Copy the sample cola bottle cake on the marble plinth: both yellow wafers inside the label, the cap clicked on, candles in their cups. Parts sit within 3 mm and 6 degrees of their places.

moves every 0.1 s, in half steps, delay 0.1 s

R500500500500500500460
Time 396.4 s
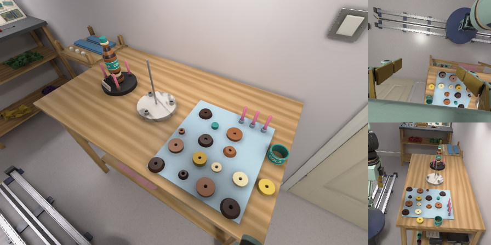C550 R531578235500600500416500554176e453405224

R499504514498498502460
R496512536493492505460
R496522565488486508460
R493530589484482509460
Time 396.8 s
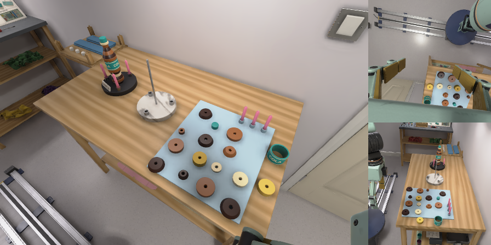C550 R531580242497600495413500549144e457407230

R492534603479478510460
R490536608479478510460
R491536607480478508460
R489538606482478508469
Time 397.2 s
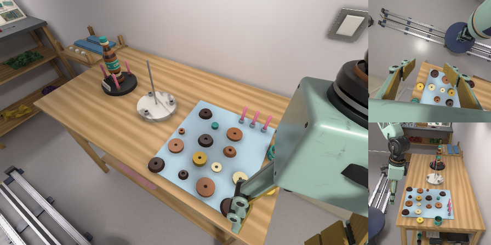C550 R529587264493597478406501535087e465415250

R489538606482478506500
R489538606480478506500
R487536606480478506500
R487538606481478504500
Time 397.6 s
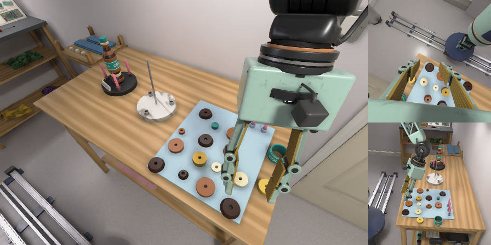C550 R527595286493592462402500519070e471426274

R487538606481478502500
R487538606481478502500
R487538606479478502500
R487538604480478500500
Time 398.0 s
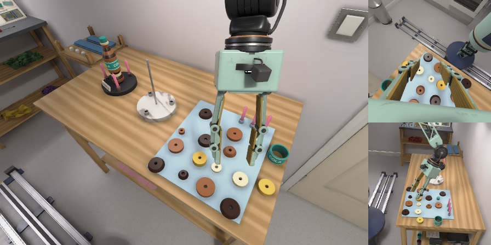C550 R524602308498585447400500503070e471441299

R484540607480478500500
R485538605480478498500
R485540605480476496500
R485540603480476496500
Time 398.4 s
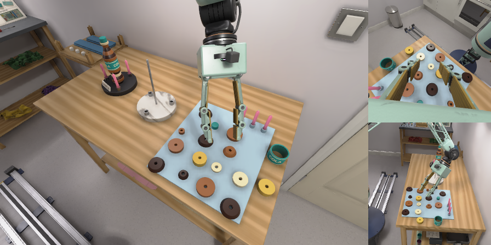C550 R521609328506577436401499489070e469454317

R485540603479476495500
R485542603479478493500
R483540603479476491500
R483540603479476491500
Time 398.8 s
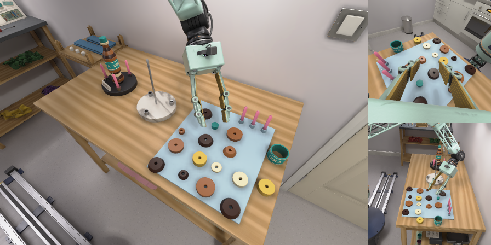C550 R517618353521564426404499472070e459480343

R483540603479476491500
R484542599482476490500
R488534581484478490500
R492526562488482491500
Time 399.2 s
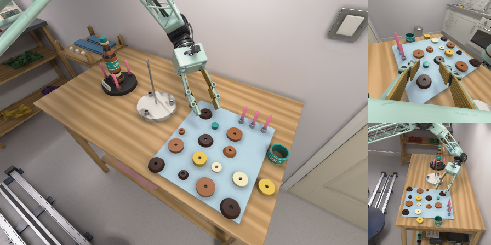C550 R514626374535552422409499458070e449504358

R496516536493488494500
hold
hold
hold
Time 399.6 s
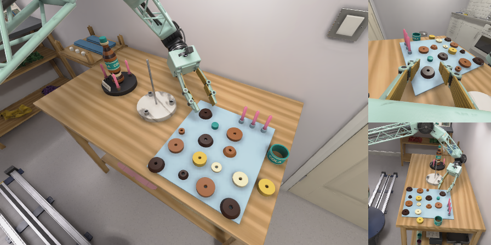C550 R513628378540548422411499454070e446510362

hold
hold
R502502500
R502508500
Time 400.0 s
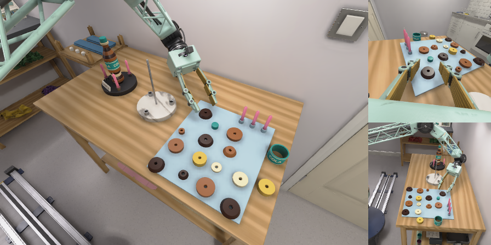C550 R513628379540549422411500454070e446509361

R500512500
R500512500
R500510500500500498500
R502510500
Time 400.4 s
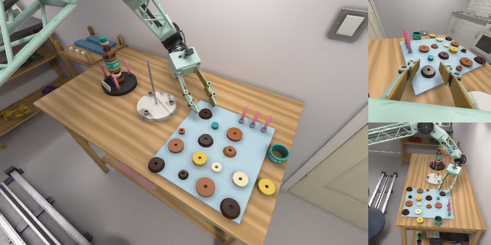C550 R513630379541548422411500454070e447511362

R500510500
R500512500
R500512500
R502512500
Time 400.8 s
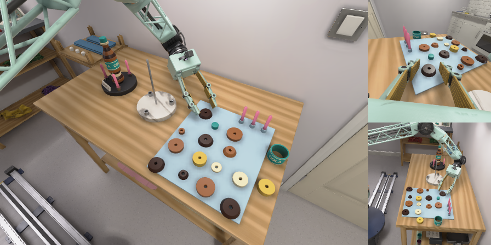C550 R513633379541548422411500454070e447513362

R502510500
R500510500
R500510500
R500510500
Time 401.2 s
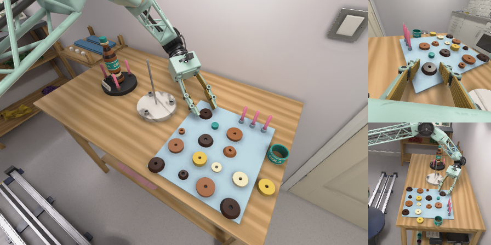C550 R514635379541548422411500454070e447515363

R500510500
R500512500
R500500500
hold
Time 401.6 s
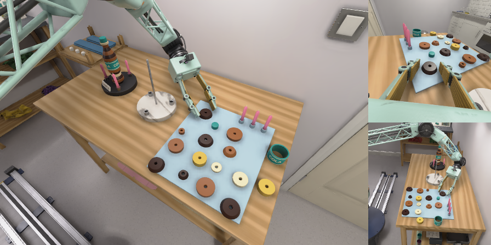C550 R514636379541548422411500454070e447516363

hold
hold
hold
hold
R500500500500500500483
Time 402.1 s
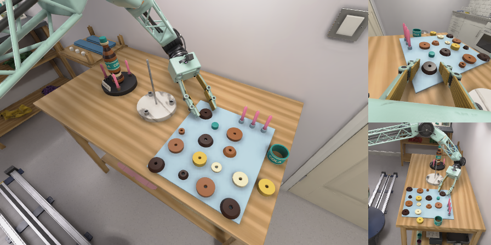C550 R514636379541548422411500454070e447515363

hold
hold
hold
hold
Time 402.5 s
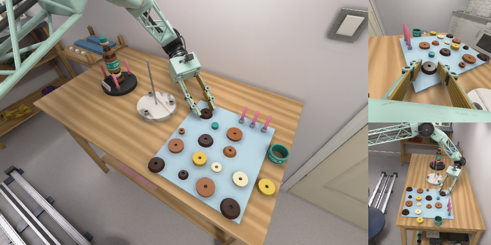C550 R514636379541548422411500454056e447515363

hold
R500500498502500500495
hold
R500500500500500500500
hold
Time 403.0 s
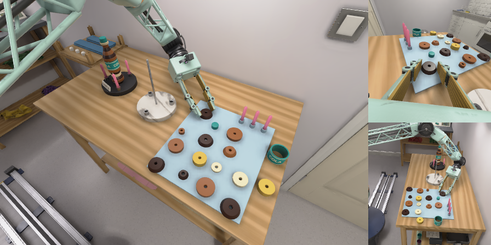C550 R514636378541549423411500454056e447515363

hold
hold
R500498500
R500496500
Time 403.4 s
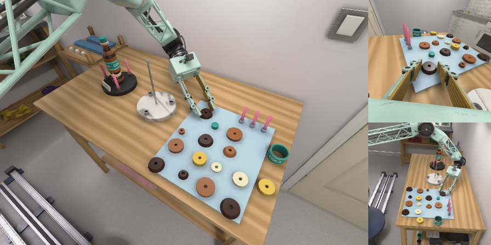C550 R514636379541548423411500454056e447515363

R500492500
R500490500
R500488500
R500492500
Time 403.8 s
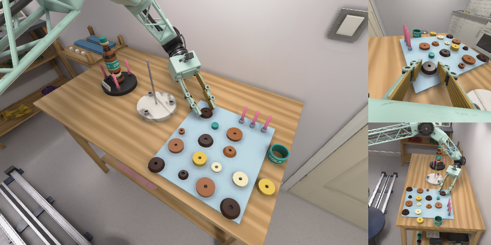C550 R514634379541549423411500454056e447513362

hold
hold
R500492498501504496500
R500484498506506491500
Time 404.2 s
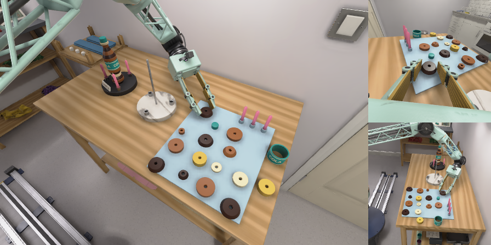C550 R514633379541548422411500454056e447513362

R500476498511510486500
R501472496514512485500
R503466497514514483500
R503464497517518479500
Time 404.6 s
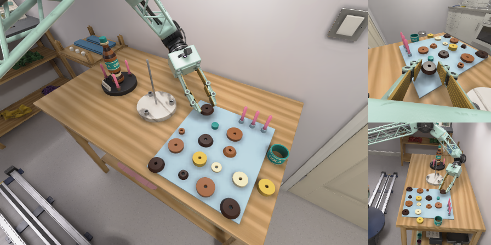C550 R514627378540551424409516462056e447506360

R502478498521526468500
R500492498525532454500
R500500500527538444500
R500500500530542439500
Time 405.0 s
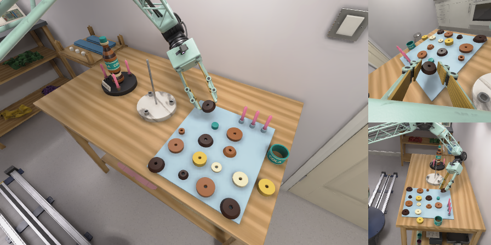C550 R514624377539552424411543484056e447502359

R502500500532542439500
R500500500532542439500
R500500500532542439500
R500500500532542439500
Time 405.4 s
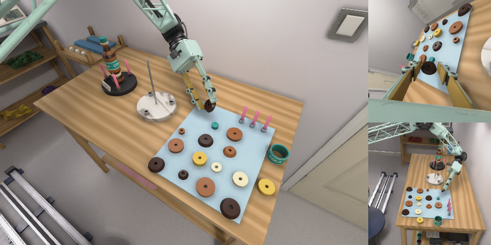C550 R514624377539552424446580527056e447503359

R500500500532542439500
R500500500532542438500
R500498500532542438500
R500498500532542438500
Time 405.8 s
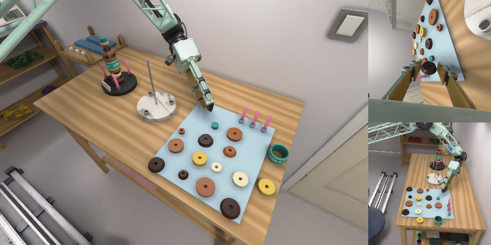C550 R514624377540552424499583556056e447502359

R500500500532544439500
R500500500532544439500
R500500500532542439500
R500500500532542438500
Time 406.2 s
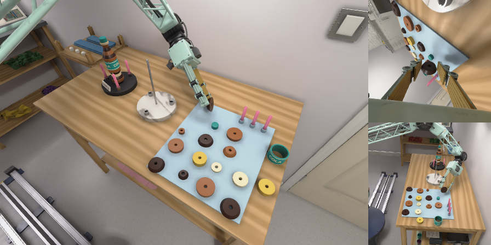C550 R514624377539552424551556565056e447503359

R500500500532540439500
R500500500529538445500
R498508500524530456500
R500522500515522470500
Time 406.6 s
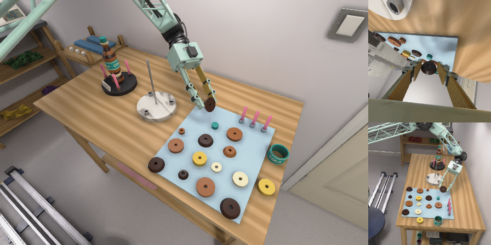C550 R514624378539552424581519555056e447502359

R500530498509514479500
R500532500507510485500
R500528500507506489500
R500528500506504493500
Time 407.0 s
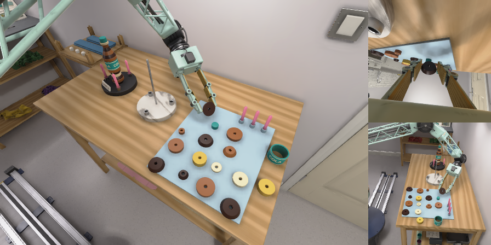C550 R514631377539552424588502547056e448508360

R500524500
R500518500
R500512500
hold
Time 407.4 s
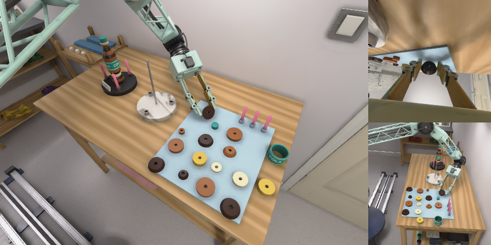C550 R514635377539552424589501546056e448511361

hold
hold
R500500502500500498514
hold
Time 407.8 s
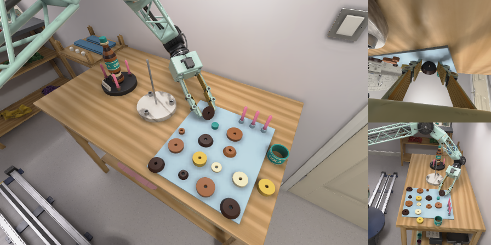C550 R514635377539552424589500546056e448511361

R500500500500500500500
hold
hold
hold
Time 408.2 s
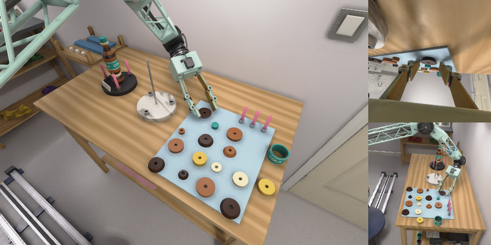C550 R514635377539552424589500546070e448511361

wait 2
R500486500500500502500
R500472500499498504500
R500470500500494510500
R500480500498492516500
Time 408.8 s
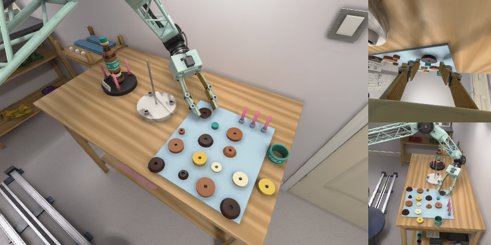C550 R514631377539553425588502547070e448506360

R500488498497488522500
R502488498499484524500
R500488498500482527500
R500490498500482529500
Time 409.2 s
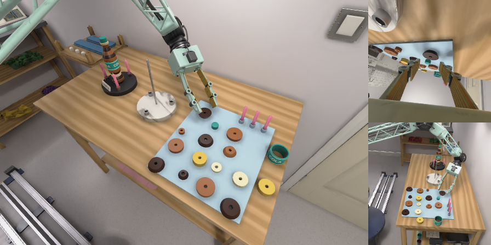C550 R514628377538558428581516556070e448499357

R502492498500482529500
R503492497497480530500
R500496498490472537500
R500498502482462543500
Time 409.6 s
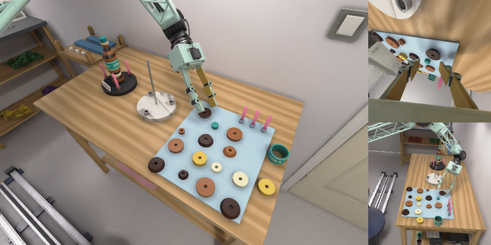C550 R515627376536564432566534567070e450493354

R500500502475454548500
R500500500472450553500
R500500500471446555500
R500502500471446555500
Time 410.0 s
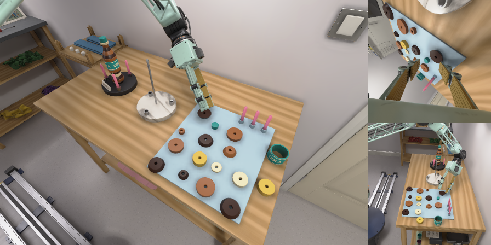C550 R515627377535565432529561574070e450493354

R498500500469446555500
R500502500469446557500
R500500500471446557500
R500500500471446555500
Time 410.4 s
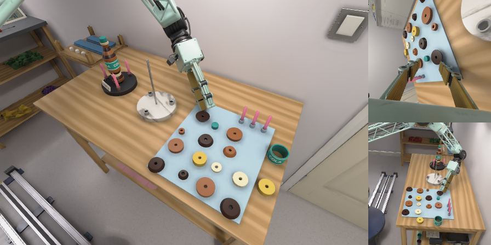C550 R514627377535565432472576558070e450493354

R500500500471446555500
R500500500469448555500
R500500500469448555500
R500500500472448553500
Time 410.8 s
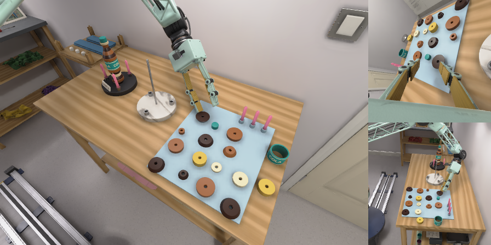C550 R515627377535565432426563522070e450493354

R500500500475452550500
R500498500483462541500
R500498498495472532500
R501494496506478528500
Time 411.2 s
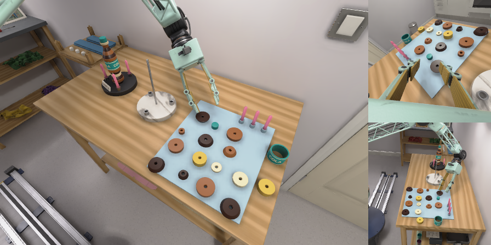C550 R515627377535566433406530481070e450491353

R503494497510480527500
R503494497510482527500
R503494497510480527500
R501494496509480525500
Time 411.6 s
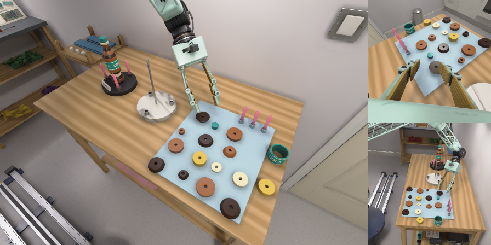C550 R515626376531574441406515469070e451483348

R501494496509482523500
R503496497508486518500
R503494497507490514500
R500498500504492509500
